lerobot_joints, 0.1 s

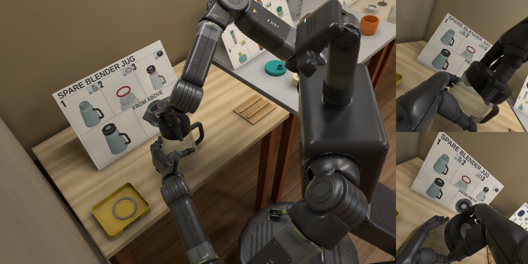R joints 133 10 -115 102 94 -93 132, 478 -57 185, 0 0 -100, 65 -76 0, 96, tips 14 -9 124, 23 102 126, 5 101 125, -13 99 121, -28 95 107. L joints 54 37 -61 107 73 -26 61, 475 -52 101, -24 -90 -35, -97 26 0, 96, tips 14 14 122, 21 -105 124, 5 -104 126, -12 -103 122, -28 -94 107. Torso joints 207. Base. Camera 233 613 940, 16 -65 -75, -99 -15 -8
{"right_j1.pos": 132.6, "right_j2.pos": 10.2, "right_j3.pos": -115.1, "right_j4.pos": 102.1, "right_j5.pos": 93.6, "right_j6.pos": -92.7, "right_j7.pos": 132.2, "right_grip.pos": 100, "right_thumb_x.pos": 14.4, "right_thumb_y.pos": -9.1, "right_thumb_z.pos": 123.6, "right_index_x.pos": 22.5, "right_index_y.pos": 101.9, "right_index_z.pos": 125.5, "right_middle_x.pos": 5.0, "right_middle_y.pos": 101.4, "right_middle_z.pos": 125.2, "right_ring_x.pos": -12.6, "right_ring_y.pos": 99.1, "right_ring_z.pos": 121.2, "right_little_x.pos": -27.5, "right_little_y.pos": 94.7, "right_little_z.pos": 107.1, "left_j1.pos": 53.7, "left_j2.pos": 36.6, "left_j3.pos": -60.8, "left_j4.pos": 107.4, "left_j5.pos": 72.5, "left_j6.pos": -26.4, "left_j7.pos": 61.3, "left_grip.pos": 100, "left_thumb_x.pos": 14.3, "left_thumb_y.pos": 14.1, "left_thumb_z.pos": 122.3, "left_index_x.pos": 21.3, "left_index_y.pos": -105.2, "left_index_z.pos": 124.3, "left_middle_x.pos": 4.8, "left_middle_y.pos": -103.6, "left_middle_z.pos": 126.3, "left_ring_x.pos": -12.2, "left_ring_y.pos": -102.8, "left_ring_z.pos": 122.0, "left_little_x.pos": -27.9, "left_little_y.pos": -93.8, "left_little_z.pos": 107.5, "t1.pos": 206.7, "forward.pos": 0.0, "left.pos": 0.0, "turn_left.pos": 0.0}

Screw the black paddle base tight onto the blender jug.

{"right_j1.pos": 132.6, "right_j2.pos": 10.8, "right_j3.pos": -115.1, "right_j4.pos": 102.9, "right_j5.pos": 93.5, "right_j6.pos": -92.4, "right_j7.pos": 132.1, "right_grip.pos": 100, "right_thumb_x.pos": 14.4, "right_thumb_y.pos": -13.1, "right_thumb_z.pos": 121.6, "right_index_x.pos": 21.5, "right_index_y.pos": 103.2, "right_index_z.pos": 125.0, "right_middle_x.pos": 5.0, "right_middle_y.pos": 104.9, "right_middle_z.pos": 125.2, "right_ring_x.pos": -12.6, "right_ring_y.pos": 102.7, "right_ring_z.pos": 121.2, "right_little_x.pos": -28.0, "right_little_y.pos": 99.3, "right_little_z.pos": 105.1, "left_j1.pos": 53.4, "left_j2.pos": 36.5, "left_j3.pos": -60.5, "left_j4.pos": 107.6, "left_j5.pos": 70.9, "left_j6.pos": -26.7, "left_j7.pos": 62.9, "left_grip.pos": 92, "left_thumb_x.pos": 15.8, "left_thumb_y.pos": -20.6, "left_thumb_z.pos": 127.5, "left_index_x.pos": 20.7, "left_index_y.pos": -91.4, "left_index_z.pos": 128.2, "left_middle_x.pos": 5.0, "left_middle_y.pos": -89.6, "left_middle_z.pos": 126.9, "left_ring_x.pos": -12.0, "left_ring_y.pos": -99.3, "left_ring_z.pos": 123.2, "left_little_x.pos": -28.9, "left_little_y.pos": -96.6, "left_little_z.pos": 106.1, "t1.pos": 206.6, "forward.pos": -0.2, "left.pos": 0.1, "turn_left.pos": 0.0}
